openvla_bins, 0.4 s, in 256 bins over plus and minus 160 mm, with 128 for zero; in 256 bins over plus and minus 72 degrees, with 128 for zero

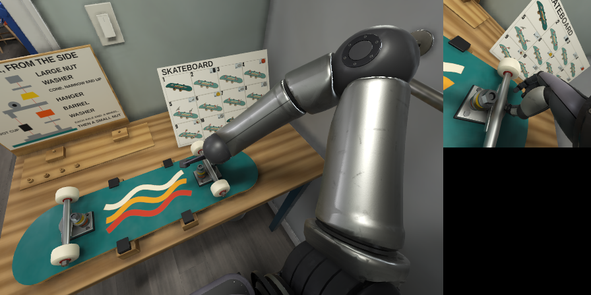R -29 36 644, 0 62 78, -9 -78 62, 17, tips 11 19 104, 12 61 106, 5 36 62, -8 33 55. Base. Head -25 52. Camera 637, 0 -62 -79

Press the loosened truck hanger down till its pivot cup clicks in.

128 130 130 128 128 128 59 129 127 129 128 128 128 128 128 128 128 128 128 128 128 128 128 128
